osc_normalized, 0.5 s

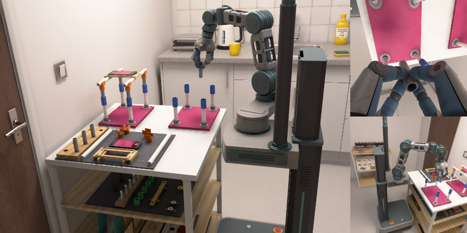R 368 -372 1096, 25 -9 -96, 63 -74 23, 14, tips 0 -16 156, 16 0 156, 0 17 156, -16 0 157. Base. Camera -64 1465 1578, 28 -88 -38, -96 -29 -6

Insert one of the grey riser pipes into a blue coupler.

[-0.281, -0.390, -0.229, 0.131, 0.127, 0.012, 1.00, 0.000, 0.000, 0.000, 0.000, 0.000, 0.000, 0.000, 0.000, 0.000, 0.000, 0.000, 0.000, 0.000, 0.000, 0.000]
